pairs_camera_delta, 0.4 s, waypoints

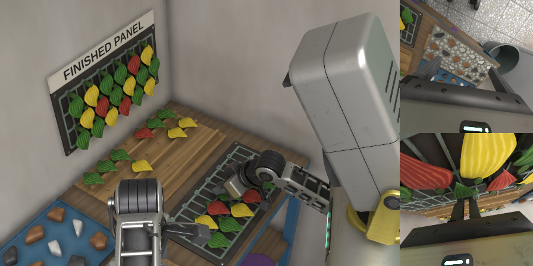R 53 147 1346, -54 33 77, -58 53 -63, 12. L -82 249 835, 1 74 67, -23 65 -72, 110. Base. Camera 1042, -1 -74 -67

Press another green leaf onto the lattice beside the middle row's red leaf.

R: position x=+1 y=-1 z=-2 rotation rx=-0.6 ry=+0.1 rz=-0.1 grip=+12 | L: position x=+1 y=+0 z=-1 rotation rx=+0.0 ry=+0.0 rz=+0.1 | base forward=+0 left=+0 turn_left=+0.0
